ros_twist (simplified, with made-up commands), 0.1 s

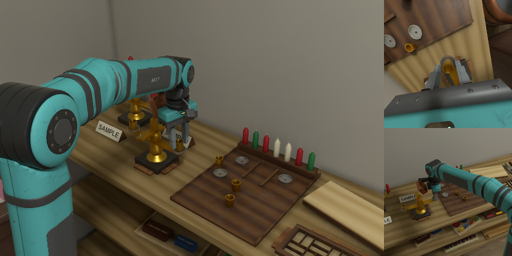R 613 238 122, 0 0 -100, -100 10 0, 35. Camera -80 -537 782, 60 62 -51, 71 -70 -2

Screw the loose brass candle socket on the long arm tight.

twist: {linear: {x: 0.002, y: -0.005, z: 0.001}, angular: {x: 0.00, y: 0.00, z: 2.09}}
gripper: {position: 0.035}
